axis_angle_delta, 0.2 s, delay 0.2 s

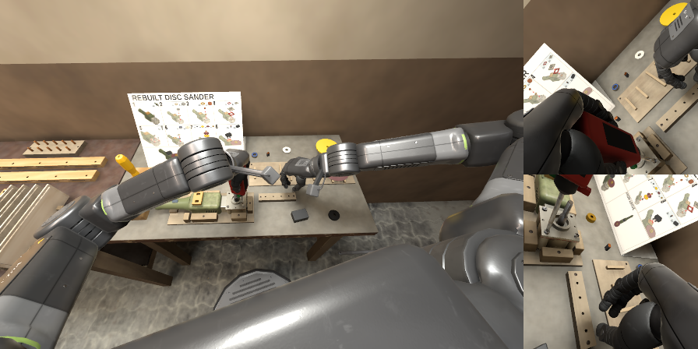R 357 -221 112, 0 0 -100, 82 57 1, 13, tips 15 33 125, 24 61 126, 7 61 125, -9 41 66, -21 39 59. L 353 -56 221, 1 1 -100, -88 47 -1, 36, tips 12 -20 124, 21 -70 125, 5 -72 126, -13 -72 121, -28 -67 109. Base. Head -17 53. Camera 65 -24 641, 56 -18 -81, -30 -95 0

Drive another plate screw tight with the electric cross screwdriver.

right position: 0.0 0.0 0.0; gripper: 1.3; thumb: 0.0 0.0 0.0; index: 0.0 0.1 0.0; middle: 0.0 0.0 0.0; ring: 0.0 0.0 0.0; little: 0.0 0.0 0.0
left position: 0.0 0.1 0.8; rotation: 0.02 0.00 1.00 1.1; gripper: 2.0; thumb: 0.6 -3.7 -1.3; index: 0.0 1.9 -0.5; middle: 0.0 1.1 -0.3; ring: 0.1 0.8 -0.3
base: 0.0 0.0 0.0
